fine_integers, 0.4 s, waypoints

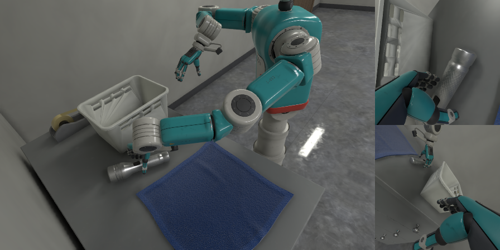R 315 -12 111, 12 7 -99, 84 53 14, 63, tips 10 -8 81, 14 69 82, 3 70 83, -8 70 80, -19 69 68. L 465 273 25, 26 19 -95, -34 93 10, 52, tips 10 0 82, 14 -62 83, 3 -62 83, -8 -62 80, -18 -63 71. Camera 301 655 476, 5 -75 -65, -99 3 -11
31496,-1209,11123,14853,26829,1895,6340,983,-763,8132,1394,6942,8211,260,6984,8272,-828,7006,8028,-1857,6864,6761,46548,27313,2547,-4759,28034,2169,5217,1003,13,8168,1395,-6188,8302,266,-6201,8267,-827,-6245,8032,-1792,-6271,7061

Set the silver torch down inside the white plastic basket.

31483,-1215,11127,14852,26828,1895,6340,982,-761,8133,1394,6941,8211,259,6984,8273,-830,7005,8029,-1858,6863,6762,46611,27356,1724,-4759,28026,2179,5220,1003,65,8169,1393,-6261,8287,265,-6238,8271,-824,-6259,8031,-1775,-6225,7087
